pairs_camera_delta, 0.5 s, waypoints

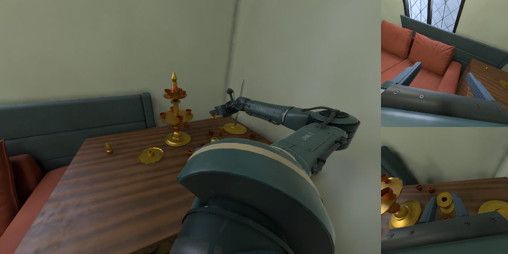R 144 -93 764, -46 5 89, 85 -25 46, 37. L -529 186 -123, -61 -10 78, 77 -31 56, 110. Base. Head -66 29. Camera 442, 0 -88 -48

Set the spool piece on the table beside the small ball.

R: position x=-99 y=+93 z=-122 rotation rx=+0.1 ry=-29.9 rz=-16.0 grip=-37 | L: position x=+0 y=+0 z=+0 | base forward=+0 left=+0 turn_left=+0.0 | head pan=+0.1 tilt=+0.0
